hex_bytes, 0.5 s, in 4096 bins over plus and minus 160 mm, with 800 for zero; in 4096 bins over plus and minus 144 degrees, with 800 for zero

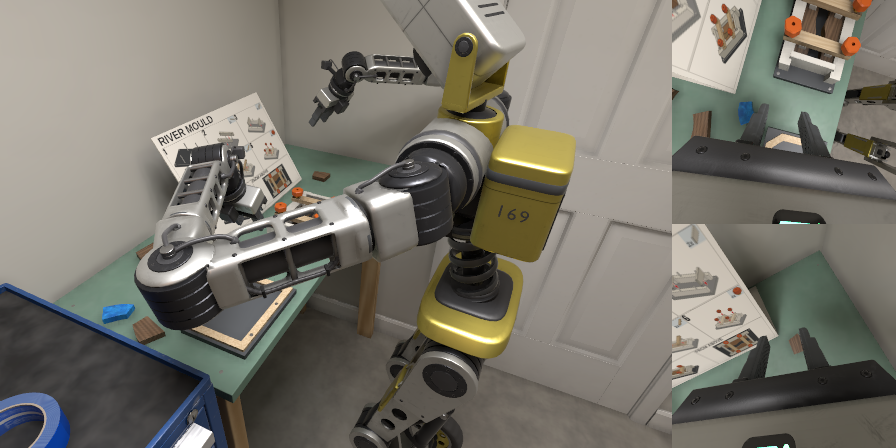R -42 409 1182, -46 81 37, 62 0 78, 42. L -175 483 730, 14 88 46, 94 3 -35, 42. Base. Camera 614, 1 55 83, 100 -2 0

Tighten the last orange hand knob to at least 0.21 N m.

8008008008008008009E266D7D26D88CD85869E9E2800800800
